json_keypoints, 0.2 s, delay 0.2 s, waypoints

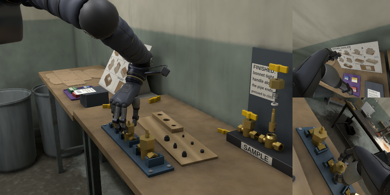R 158 -496 65, 0 0 -100, -99 12 0, 41, tips 15 18 124, 24 75 125, 7 74 125, -10 41 66, -21 39 59. L 581 -94 427, 0 0 -100, -100 0 0, 96, tips 15 12 123, 21 -106 124, 4 -106 125, -13 -107 122, -28 -104 102. Base. Camera -624 -1000 448, 83 47 -30, 48 -88 -3
{"right": {"points": [158.2, -495.6, 185.4, 188.7, -499.3, 65.4, 128.1, -492.2, 65.3], "thumb": [15.2, 18.4, 124.3], "index": [24.0, 74.6, 125.5], "middle": [6.8, 74.5, 125.2], "ring": [-9.6, 40.5, 66.3], "little": [-20.9, 38.7, 59.2]}, "left": {"points": [580.8, -93.7, 547.2, 522.8, -93.7, 427.2, 638.8, -93.6, 427.1], "thumb": [15.1, 12.0, 123.1], "index": [21.1, -105.7, 124.2], "middle": [4.0, -106.2, 125.3], "ring": [-12.5, -106.9, 121.6], "little": [-28.1, -104.4, 102.2]}, "base": [0.0, 0.0, 0.000]}

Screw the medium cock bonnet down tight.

{"right": {"points": [157.6, -495.8, 184.8, 188.3, -498.1, 64.8, 127.3, -493.7, 64.8], "thumb": [14.5, 18.1, 124.3], "index": [23.9, 75.5, 125.5], "middle": [6.9, 73.7, 125.1], "ring": [-9.6, 40.6, 66.4], "little": [-20.6, 38.6, 59.1]}, "left": {"points": [580.9, -93.4, 546.8, 522.8, -93.4, 426.8, 638.8, -93.4, 426.8]}, "base": [0.0, -0.1, 0.000]}
